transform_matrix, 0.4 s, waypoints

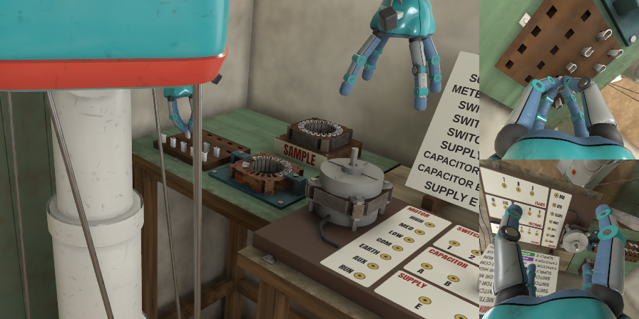R 419 -6 322, 0 0 -100, 0 100 0, 126, tips 0 -73 123, 72 0 123, 0 72 123, -72 0 123. L 243 567 60, 15 -17 -98, 49 -84 22, 10, tips 0 12 124, 7 0 123, 0 -11 123, -10 0 124. Base. Camera -24 -689 534, 28 87 -40, 96 -28 6
right matrix: -1.000 0.002 -0.002 0.419 0.002 1.000 0.000 -0.006 0.002 0.000 -1.000 0.322; gripper: 0.126; thumb: 0.000 -0.073 0.123; index: 0.072 0.000 0.123; middle: 0.000 0.072 0.123; ring: -0.072 0.000 0.123
left matrix: 0.859 0.490 0.145 0.243 0.510 -0.844 -0.166 0.567 0.041 0.216 -0.975 0.060; gripper: 0.010; thumb: 0.000 0.012 0.124; index: 0.007 0.000 0.123; middle: 0.000 -0.011 0.123; ring: -0.010 0.000 0.124
base: 0.000 0.000 0.000

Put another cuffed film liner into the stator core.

right matrix: -1.000 0.002 -0.003 0.419 0.002 1.000 0.000 -0.006 0.003 0.000 -1.000 0.322
left matrix: 0.962 0.248 0.111 0.254 0.263 -0.953 -0.148 0.541 0.069 0.172 -0.983 0.084; gripper: 0.000; thumb: 0.000 0.007 0.122; index: 0.003 0.000 0.120; middle: 0.000 -0.005 0.121; ring: -0.003 0.000 0.120
